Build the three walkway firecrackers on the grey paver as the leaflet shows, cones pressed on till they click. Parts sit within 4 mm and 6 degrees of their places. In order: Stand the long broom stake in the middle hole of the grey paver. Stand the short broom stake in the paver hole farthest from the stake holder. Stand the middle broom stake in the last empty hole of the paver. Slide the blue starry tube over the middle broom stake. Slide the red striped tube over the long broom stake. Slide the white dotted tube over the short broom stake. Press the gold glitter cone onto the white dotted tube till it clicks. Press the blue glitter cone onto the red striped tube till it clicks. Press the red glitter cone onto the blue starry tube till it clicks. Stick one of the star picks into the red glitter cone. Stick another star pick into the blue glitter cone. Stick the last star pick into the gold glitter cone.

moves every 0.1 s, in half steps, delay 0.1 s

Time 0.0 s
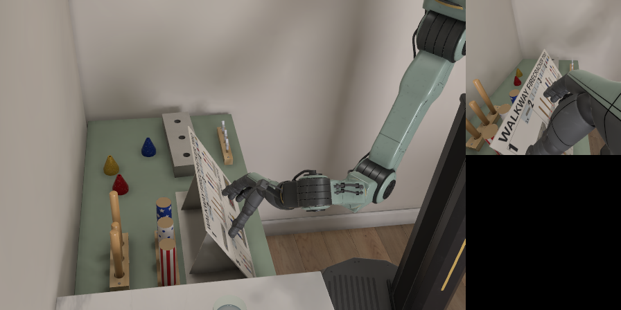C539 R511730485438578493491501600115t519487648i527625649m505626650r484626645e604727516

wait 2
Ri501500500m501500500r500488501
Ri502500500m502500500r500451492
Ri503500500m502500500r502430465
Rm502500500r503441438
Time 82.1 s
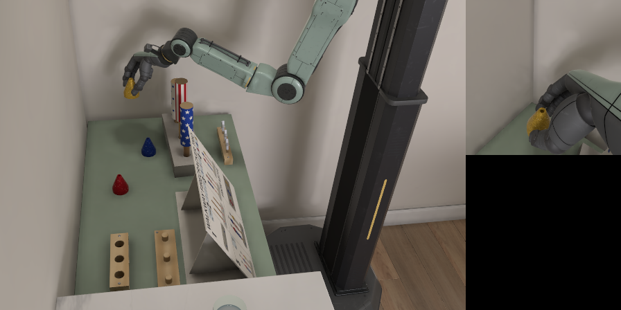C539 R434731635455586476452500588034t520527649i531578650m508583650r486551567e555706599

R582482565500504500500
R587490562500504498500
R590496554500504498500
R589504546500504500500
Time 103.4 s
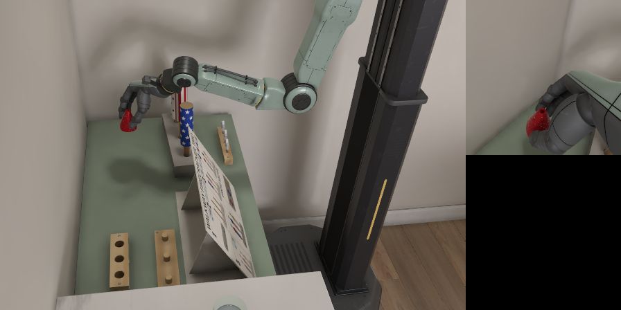C539 R436731586457587477453500588035t519526649i530578650m508582650r487552567e560707588

R579456526500536498500
R583466527500536498500
R587472528500536498500
R588480530500536498500
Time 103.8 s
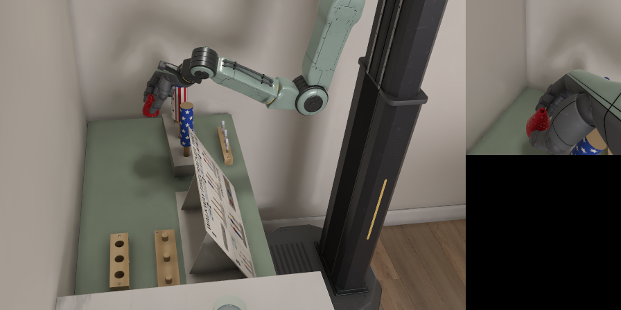C539 R454722593452587489479501598035t519526649i530578650m508582650r487552567e568708589

R589490534502534498500
R580500532500530498500
R566508530500524498500
R547514523500516498500
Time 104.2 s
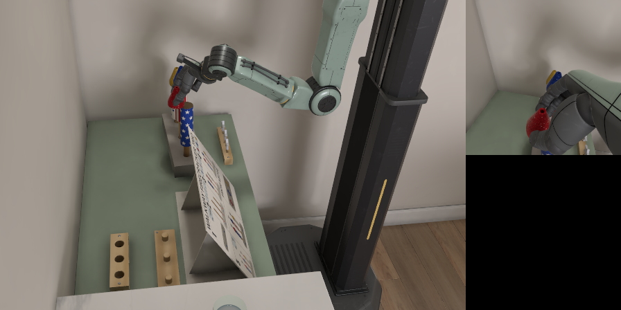C539 R473722602451587501503500600035t519526649i530578650m508582650r487552567e578709591

R530518515500510498500
R513512508500506498500t502516497i499492498m500492498
R504504503t501513498i499493498m500494498
hold
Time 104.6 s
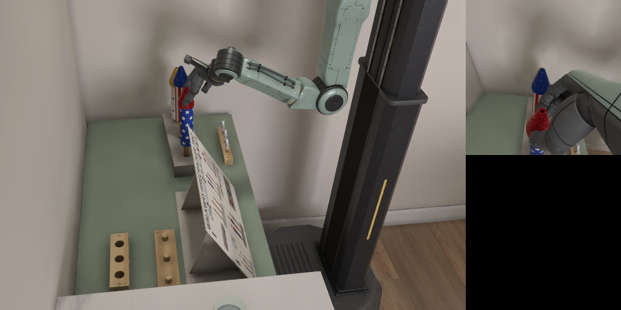C539 R476723603452587503507500600035t520526649i531578650m508583650r487552567e581709592

hold
R499502506501500496500i499494498
R500506510499500492500
R501508508
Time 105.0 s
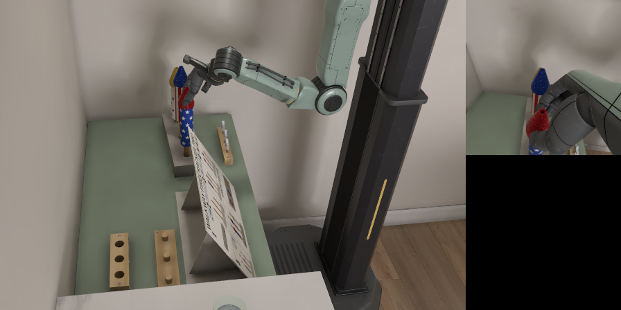C539 R476724604454589503507500600036t519525649i531578650m508583650r487552567e580709592

R499508504
R500512500
R500520500
R500524498
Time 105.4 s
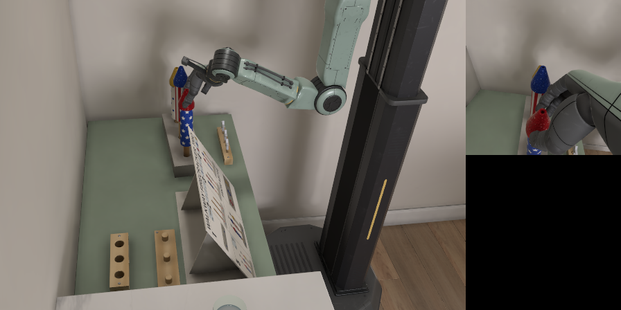C539 R476727605455589503507500600036t520525649i531578650m508583650r487552567e581709592

R500526498
R500532498t501516497i499492498m500493498
R500534498t500518496m499492498
R498534498t499520496i498490498
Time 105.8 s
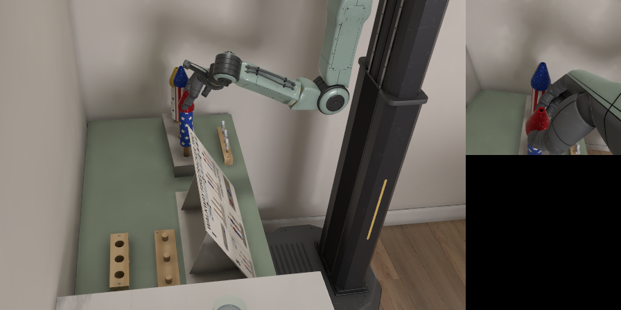C539 R476728605453588503507500600036t523525649i532578650m509582649r487552567e582709592

R498532500m499492498
R498520500499500494500t498520496
R498506502
R497488504
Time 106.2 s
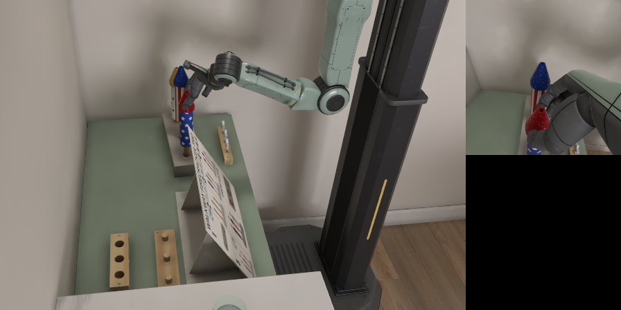C539 R476728605455589503507500600035t522526649i531578650m508582649r487552567e581709592

R497472504
R500464502
R502470502
hold
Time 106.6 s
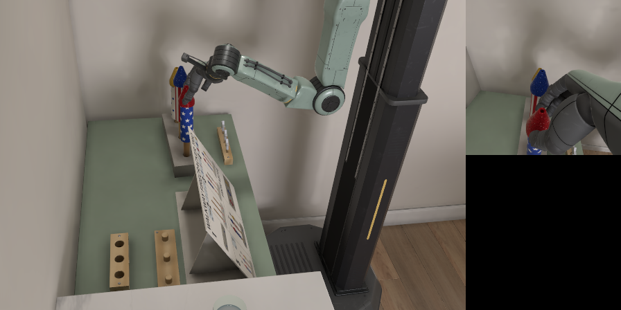C539 R476722605455589503507500600035t520526649i531578650m508583649r487552567e579709591

R498496500t503519496m500491497
hold
hold
hold
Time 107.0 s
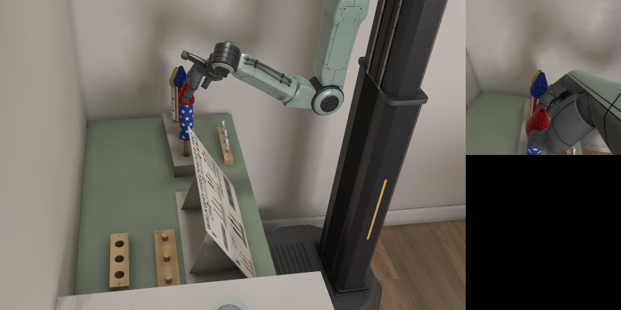C539 R476721605455589503507500600035t521526649i531578650m508582649r487552567e578709591

R500512498
R501526496
R501528496
R500522498t502515497i499492498m500493498
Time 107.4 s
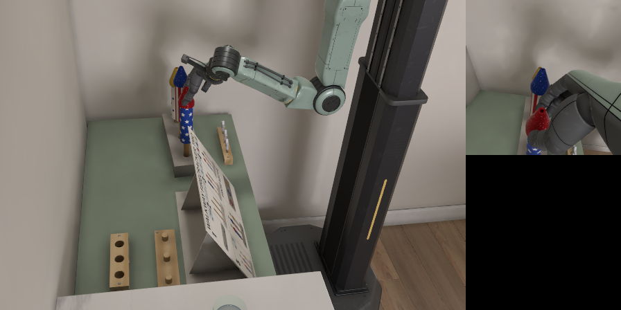C539 R476726605455589503507500600035t522526649i531578650m508582649r487552567e580709592

R500514500t501505499i500497499m500498499
R502508500t500499500i500501500m500501500
R502504500
Ri499501500m500501500
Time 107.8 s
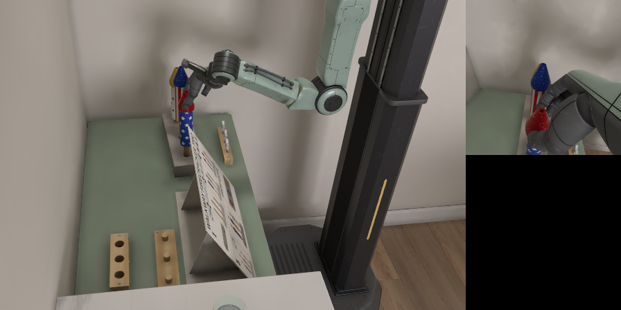C539 R476727605455589503507500600039t522524649i531580650m508583649r487552567e581709592

Rt500499500i500501500m500501500
Rt500497500i500503500m500503500
Rt499494500i500509500m500508501r500498503
Rt498491499i499515499m500511500r500497507
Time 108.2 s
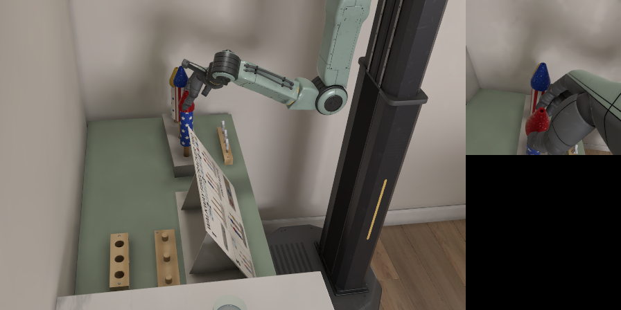C539 R476728605455589503507500600045t522521649i531584650m508587649r487552568e581709592

Rt498495499i500511499m500507500r500497508
Rt499500500i500505500r500499507
R500488500r500499505
R500468500i500499500
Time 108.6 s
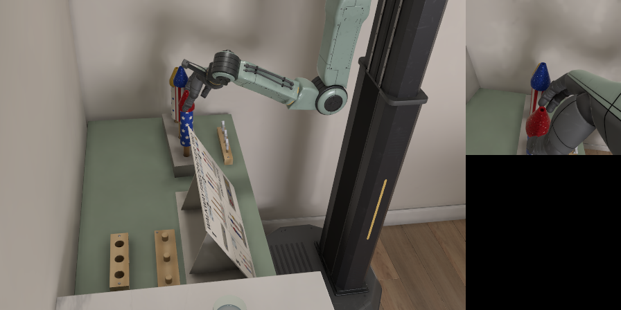C539 R476727605455589503507500600058t520517649i531595650m508594649r487549577e581709592

R500454500r500500502
R498450500t499501500
R496456499500498500500t499504500i500497500m500497500
R493468503500492498500t500507500i500493500m500493500
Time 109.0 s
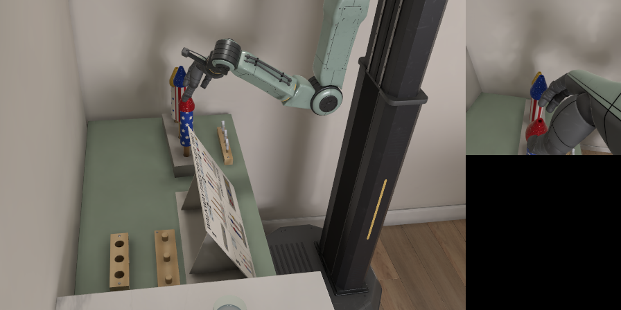C539 R475716605455589502505500600053t519520649i531592650m508593649r487549579e576709591

R486470508501484496500t500510500i500490500m500490500
R482464511501476496500t500511500i500489500m500489500
R481458515501470494500t500510500i500490500m500489500
R483458517501468492500t500503500i500496500m500496500
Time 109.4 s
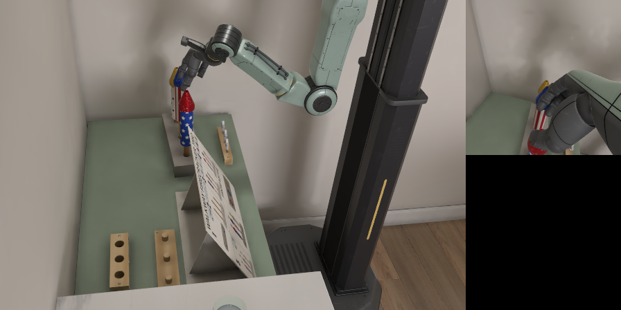C539 R472708607460591494486500599028t520532649i531579650m508579650r487549579e572709590

R485462518501466492500t500503500i500496500m500496500
R489466518501464494500i500499500m500499500
R494468521501464494500t500508498i499496499m500496499r500500498
R498470522503466494500t500502500i500499500m500499500r500500501
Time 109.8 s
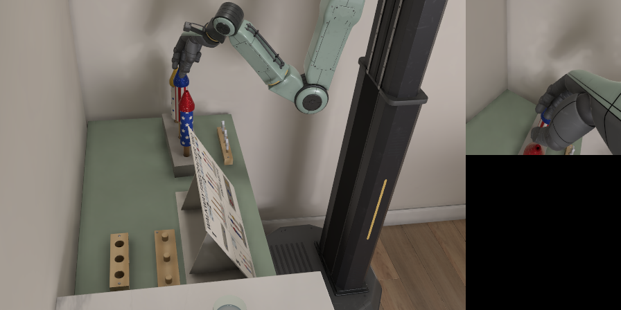C539 R470701610467593486463501593023t520535649i531577650m508577649r487549579e566708592

R500474520505466495500t500505499i500498500m500498500r500500499
R502478521505464495500t501509498i500496499m500496499r500500497
R504482521503464492500t500499500i500501500m500501500r500500501
R508486522503466494500r500500502
